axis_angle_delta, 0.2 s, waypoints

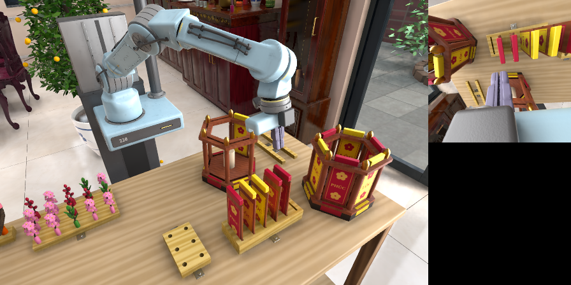R 721 246 246, 20 4 -98, 3 -100 -3, 1. Camera 1103 -141 615, -72 39 -57, 50 87 -4

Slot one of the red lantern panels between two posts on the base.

position: 1.0 0.5 -2.4; rotation: 0.02 -0.03 -1.00 1.5; gripper: 1.6
